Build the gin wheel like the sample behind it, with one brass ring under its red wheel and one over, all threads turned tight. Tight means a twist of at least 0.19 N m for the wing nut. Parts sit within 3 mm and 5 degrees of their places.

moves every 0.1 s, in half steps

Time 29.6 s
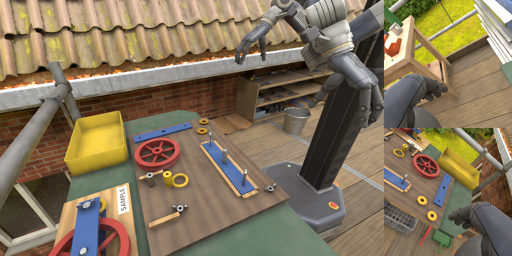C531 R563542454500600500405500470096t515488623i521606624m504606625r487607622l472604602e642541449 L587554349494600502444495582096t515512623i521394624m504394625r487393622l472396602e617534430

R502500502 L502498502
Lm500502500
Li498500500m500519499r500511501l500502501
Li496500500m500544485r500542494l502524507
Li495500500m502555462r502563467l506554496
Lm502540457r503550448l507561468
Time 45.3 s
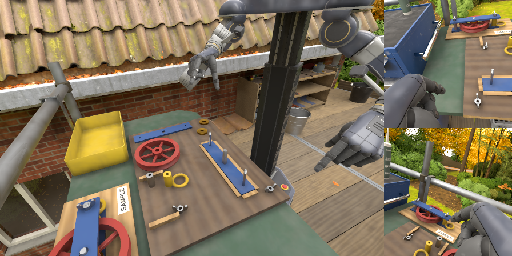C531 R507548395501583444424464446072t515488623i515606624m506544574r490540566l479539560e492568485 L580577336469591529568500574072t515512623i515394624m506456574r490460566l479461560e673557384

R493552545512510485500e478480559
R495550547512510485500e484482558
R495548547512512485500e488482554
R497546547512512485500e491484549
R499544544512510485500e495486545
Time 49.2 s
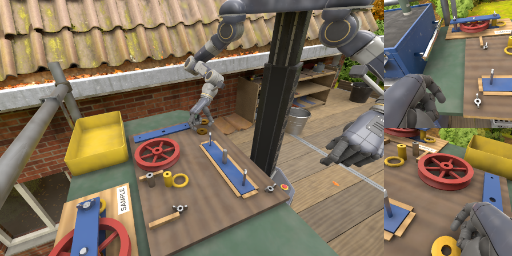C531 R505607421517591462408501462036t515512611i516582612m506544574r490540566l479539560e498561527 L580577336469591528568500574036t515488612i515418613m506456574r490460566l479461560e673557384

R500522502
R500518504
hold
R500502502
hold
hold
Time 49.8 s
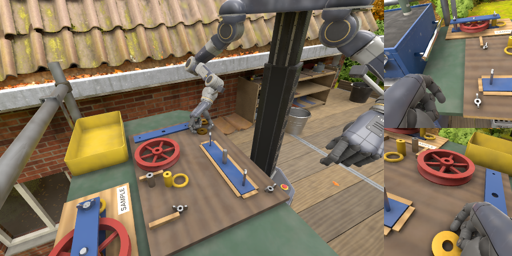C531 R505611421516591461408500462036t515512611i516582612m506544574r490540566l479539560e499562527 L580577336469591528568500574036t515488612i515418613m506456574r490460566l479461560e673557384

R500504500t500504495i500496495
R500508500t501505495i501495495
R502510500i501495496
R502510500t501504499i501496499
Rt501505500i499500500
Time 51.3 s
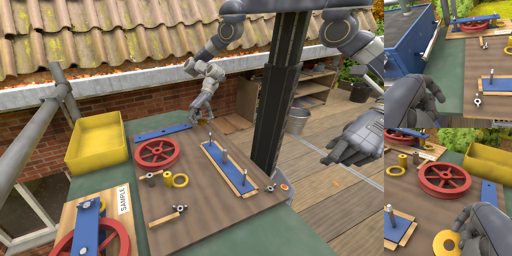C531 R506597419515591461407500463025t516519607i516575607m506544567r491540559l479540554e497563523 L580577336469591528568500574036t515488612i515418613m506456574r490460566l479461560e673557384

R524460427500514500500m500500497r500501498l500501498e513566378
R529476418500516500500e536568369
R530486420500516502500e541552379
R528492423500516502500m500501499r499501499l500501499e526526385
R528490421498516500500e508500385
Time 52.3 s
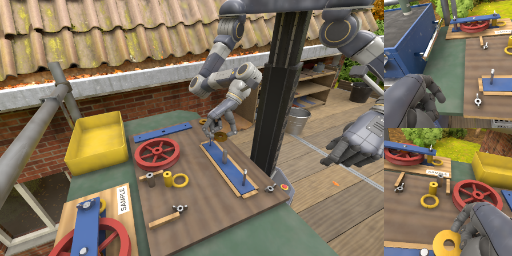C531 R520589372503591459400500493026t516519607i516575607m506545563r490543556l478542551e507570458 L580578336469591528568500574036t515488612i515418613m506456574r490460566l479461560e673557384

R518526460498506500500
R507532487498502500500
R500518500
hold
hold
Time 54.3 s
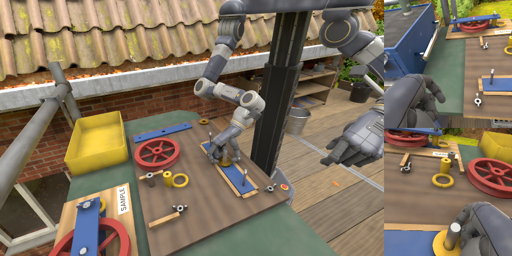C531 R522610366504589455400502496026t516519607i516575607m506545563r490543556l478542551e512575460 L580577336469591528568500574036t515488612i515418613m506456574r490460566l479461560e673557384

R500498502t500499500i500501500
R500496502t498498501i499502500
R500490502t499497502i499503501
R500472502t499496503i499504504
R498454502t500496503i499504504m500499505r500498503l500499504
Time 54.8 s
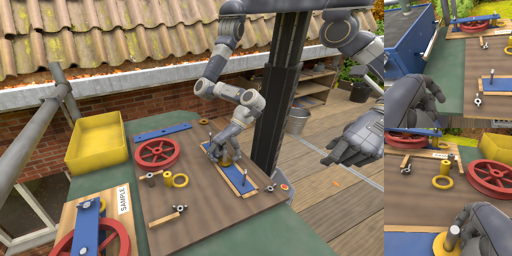C531 R523609366504589455400502496030t515516608i516578608m506545563r490543556l478542551e512574459 L580577336469591528568500574036t515488612i515418613m506456574r490460566l479461560e673557384

R498438502t500497502m500498507r500497504l500499503
R494430501m500499507r500499505l501498506e484478480
R475436495500496500500m500500506r500499503l500500503
R457452489500492500500l500500503
R457474489500492500500m500500503r500500502l500500502
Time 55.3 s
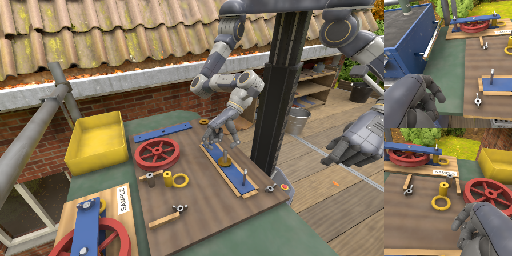C531 R517592365505589455400502493035t515513611i515582612m506543573r490540562l478540557e507569456 L580577336469591528568500574036t515488612i515418613m506456574r490460566l479461560e673557384

R467492494r500500502
R482500498500498500500r500500502
Rr500500502l501500501
Rr500500502
Rr500500502
Rl500499501
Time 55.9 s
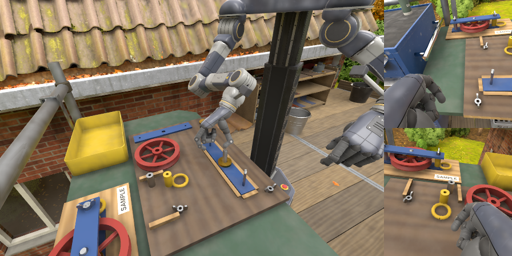C531 R513591363506589455400502491035t515513611i515582612m506543574r490540566l479539559e505569457 L580577336469591528568500574036t515488612i515418613m506456574r490460566l479461560e673557385

Rt501498503i500503504
Rt502491510i499510511
Rt502484512i500518512
Rt498480508i501516507
Rt499486503
Rt500492499i501505499
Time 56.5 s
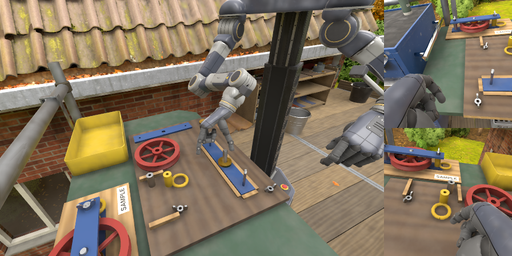C531 R513591363506589455400502491067t515491624i515602624m506543574r490540566l479539560e505569457 L580577336469591528568500574036t515488612i515418613m506456574r490460566l479461560e673557384

Rt500497499
hold
hold
R484498498500496502500t500512502i500487502
R465498492500494502500t500518502i500481502
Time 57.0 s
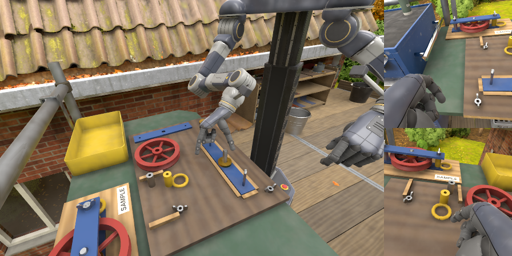C531 R512591363506589455401501490067t515490623i515602624m506543574r490540566l479539560e505569457 L580577336469591528568500574036t515488612i515418613m506456574r490460566l479461560e673557384

R455498489500494500500
R452498487500492500500t500511500i500488500e479488506
R448498486500492500500t500511500i500488500e477484507
R446496486500492500500t500512500i500488500e479486506
R442496486500490502500t500511500i500490500
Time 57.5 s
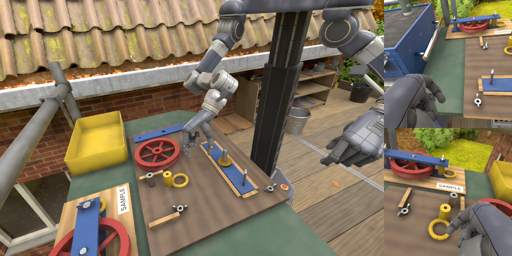C531 R498590359509590456402501483032t515513625i515577626m506543574r490540566l479539560e499565459 L580577336469591528568500574036t515488612i515418613m506456574r490460566l479461560e673557385

R442498484500490502500t500509500i500495500
R442496484500490500500t500502499i500495499l500500499
R442496484500490500500t501515497i502481496m500500498r500500498l500501498
R442496484500492502500t500503499i500497499m500501500r499500500l501500500
R442496486500492502500t501514497i501490497m500500498r500500498l501500499e481476496
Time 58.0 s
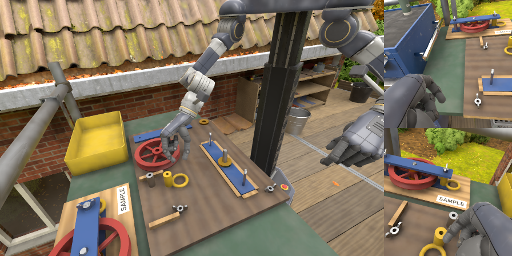C531 R482590354512590459404500473010t516528623i517561623m506543573r490540565l479539559e495562459 L580577336469591528568500574036t515488612i515418613m506456574r490460566l479461560e673557385

R442496486500490500500t499495501i498510502m500500501r500500501l500500501
R442498484500490500500
R444498484500492502500l500500501
R448500486500492502500
R459504490500494500500
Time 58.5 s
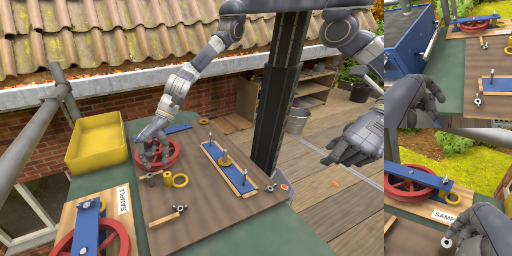C531 R466590349515591461406500465019t515523624i515571625m506543574r490540566l478539560e491555457 L580577336469591528568500574036t515488612i515418613m506456574r490460566l479461560e673557385

R471510495500496500500
R482516498498496500500
R486518500
R492512501
hold
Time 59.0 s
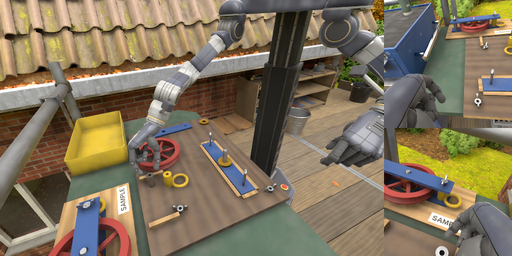C531 R461594347516590461407500462019t515523624i515571625m506543574r490540566l479539560e491554456 L580577336469591528568500574036t515488612i515418613m506456574r490460566l479461560e673557385

hold
R500514504500500502500
R500530504
R500534502
R500532502
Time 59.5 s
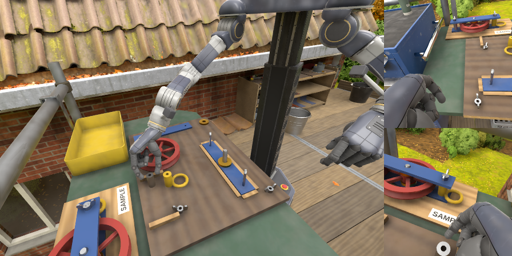C531 R461599347515591461407499462019t515523624i515571625m506543574r490540566l479539560e493556456 L580577336469591528568500574036t515488612i515418613m506456574r490460566l479461560e673557385

R500528504e502502496
R500524504500500500500
R500514504
hold
hold
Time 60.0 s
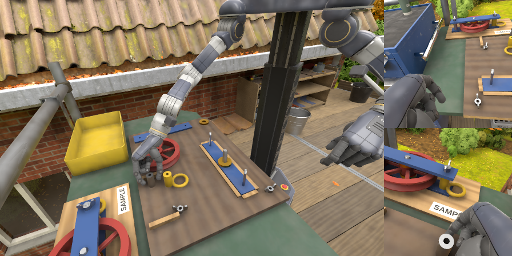C531 R461605347516591461407500462019t515523624i515571625m506543574r490540566l479539560e493557456 L580577336469591528568500574036t515488612i515418613m506456574r490460566l479461560e673557385

hold
Rt500505500i500495500
R498498502
Ri500495500
R500498502t500504500i500495500
Ri500495500
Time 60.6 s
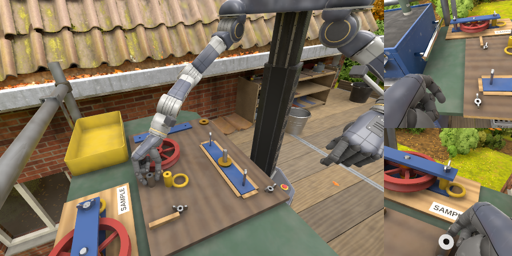C531 R461605347516591461407500462010t515529624i515565626m506543574r490540566l479539560e493557456 L580577336469591528568500574036t515488612i515418613m506456574r490460566l479461560e673557385

Rt500503500i500494500
Rt501500500i500498499
Rt501506499i501493498m500500499r500500499l500500499
Rt501513497i502488496m500500497r500500497l501500497
Rt501516495i502485495
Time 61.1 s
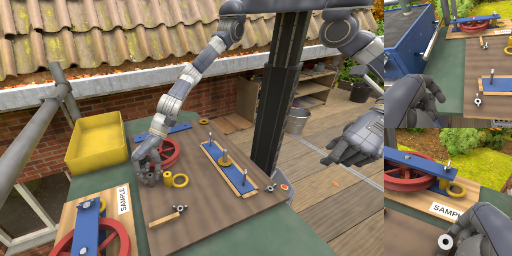C531 R461605347516591461407500462008t515530624i515562625m506543572r490540564l479539558e493557456 L580577336469591528568500574036t515488612i515418613m506456574r490460566l479461560e673557385

Rm500500497r500500497l501501497
Rt502516495i503485495m500500497r500500497l501500497
Rm500500497l500500498
Rm500500497r500500497l500500498
hold
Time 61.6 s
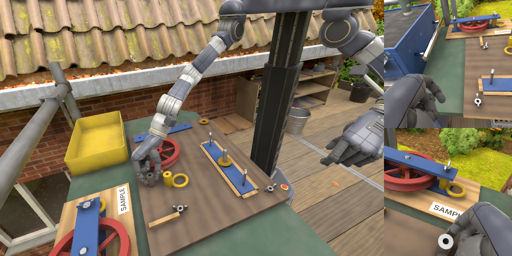C531 R461605347516591461407500462007t514531624i517562625m506544568r490540560l479540554e493557456 L580577336469591528568500574036t515488612i515418613m506456574r490460566l479461560e673557385

Rm500500497r500501497l500501498
hold
R500494502m500500497l500501498
R500480502r500501498
R500458502
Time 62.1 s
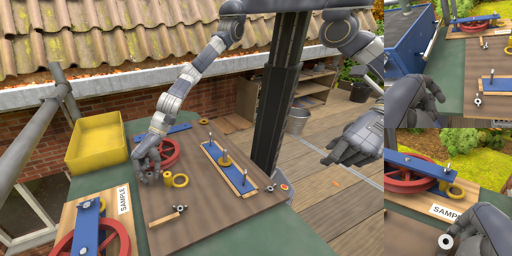C531 R461602347516591461407500462007t514531624i517562625m506544564r490541557l478541552e493556456 L580577336469591528568500574036t515488612i515418613m506456574r490460566l479461560e673557385

R510442503500498500500t503515496m500501499r499501499l500501499
R528432501500496500500
R552440498500492500500
R576464498500488500500e500500498
R592482496500488500500e506506497
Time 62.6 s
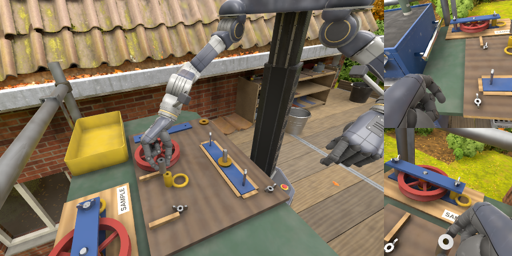C531 R474589346518591462410499456007t514531624i517562625m506545563r490542556l478542551e492555456 L580577336469591528568500574036t515488612i515418613m506456574r490460566l479461560e673557385

R596486496500486500500t504515496r500501500e511508493
R598486495500486498500e513506489
R596486496500486498500
R594486496500486500500
R596484496500486500500
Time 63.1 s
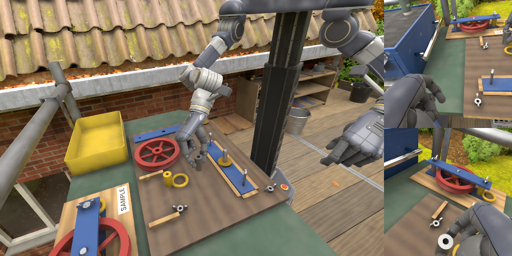C531 R501585344523591465417500445007t515531624i517562625m506545563r490543556l478542551e495557454 L580577336469591528568500574036t515488612i515418613m506456574r490460566l479461560e673557385

R596484496500486500500
R594486496500486500500e517494474
R594486496500486498500e517492472
R592486496500486498500e521494472
R574496498500488500500e522498478
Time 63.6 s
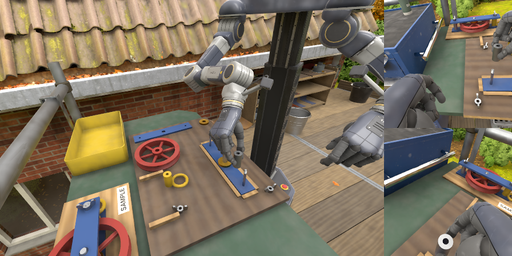C531 R528582342528591468425500434007t515531624i517562625m506545563r490543556l478542551e501557447 L580577336469591529568500574036t515488612i515418613m506456574r490460566l479461560e673557384

R548510499t504515495i501485495e517502488
R524516501500496500500
R506508503
hold
hold
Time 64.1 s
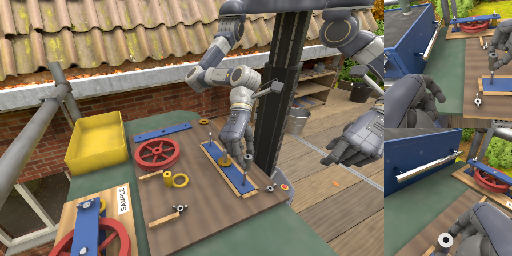C531 R532585342528591469426500432007t517531624i515562625m506545563r490543556l478542551e503557445 L580577336469591528568500574036t515488612i515418613m506456574r490460566l479461560e673557385

hold
hold
R500500504496500502500
R501504506494500505500t501515496
R501508506495500507500
R501510506
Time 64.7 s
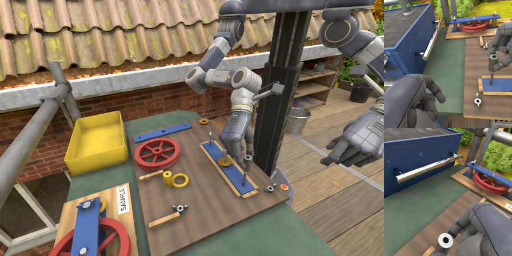C531 R532586342525591467426496432007t517531624i515562625m506545563r490543556l478542551e503559446 L580577336469591528568500574036t515488612i515418613m506456574r490460566l479461560e673557385

R498508504498502502500
R498508502
Rt501515495
hold
hold
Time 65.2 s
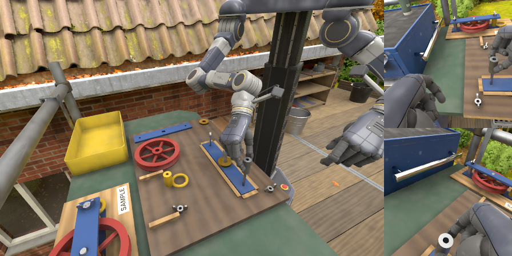C531 R532588342524591466426494433007t516531624i515562625m506545563r490543556l478542551e504560447 L580577336469591528568500574036t515488612i515418613m506456574r490460566l479461560e673557385

hold
hold
R498498504
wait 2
Rt500515495i503484495
hold
R500500504
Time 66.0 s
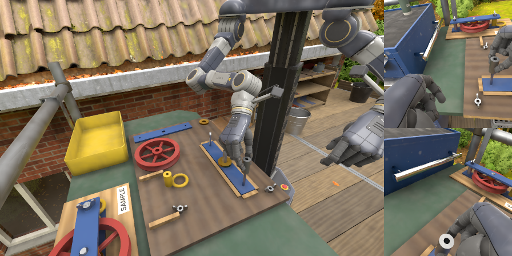C531 R532588343524591466426494433007t514532624i516562626m506545563r490543556l478542551e504560447 L580577336469591528568500574036t515488612i515418613m506456574r490460566l479461560e673557385

R500518504
R498536502
R498546502
R498546504e505512510
R498542504t504514495e503510508
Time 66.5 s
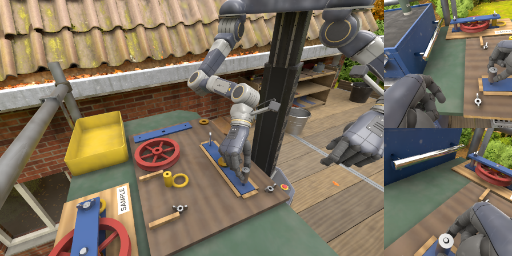C531 R532599343524591466426495433007t514532624i516562626m506545563r490543556l478542551e505563449 L580577336469591528568500574036t515488612i515418613m506456574r490460566l479461560e673557385

R498534504e505510506
R500520504
hold
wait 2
Rt501507498i501492497
Rt500499500i500499500
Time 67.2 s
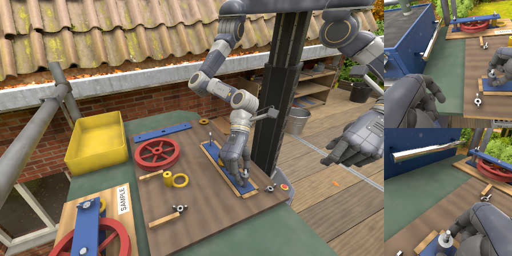C531 R532603343524591466426495433007t516531624i516562626m506545563r490543556l478542551e506565450 L580577336469591528568500574036t515488612i515418613m506456574r490460566l479461560e673557384

Rt500499500i500501500
Rt500498500i500503500
Rt500497500i500503500
Rt500492500i500509499m500499503r500499502l500499501
Ri499508500m500500506r500497503l501497503
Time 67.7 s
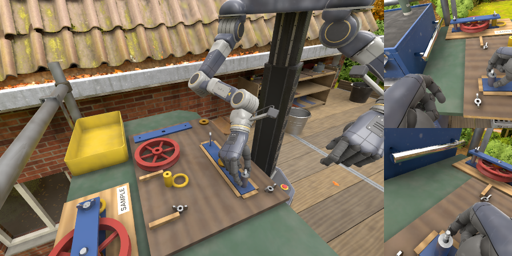C531 R532603343524591466426494433017t515524624i516569625m506544565r490542557l478541551e506565450 L580577336469591528568500574036t515488612i515418613m506456574r490460566l479461560e673557384

Rm500499507r500498506l500499504
Ri499502500m500500506r500499504l501499503
Rt500499501m500500505r500500503l500501504
Rr500500502l501499504
Rr500500502l501499504
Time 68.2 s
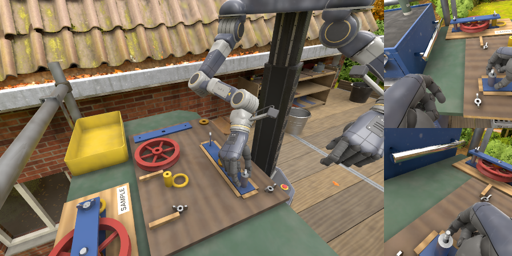C531 R532603343524591466426494433023t515521625i515573625m507544573r490540563l478540557e506565450 L580577336469591528568500574036t515488612i515418613m506456574r490460566l479461560e673557384

R498484502r500500502
R500462502r500500502
R494442503m500500501r500500502
R484432504
R460444506502504502500e477472492
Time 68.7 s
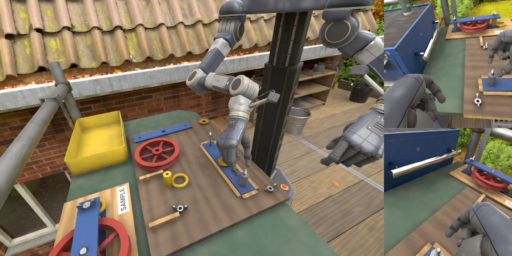C531 R529590343524591466426494433023t515521625i515573625m507544574r490540566l479539560e504562449 L580577336469591528568500574036t515488612i515418613m506456574r490460566l479461560e673557384

R430474508506510503500
R408494508508512503500
R405500510510512503500
R405500510510512503500
R404500508508512503500e476480505
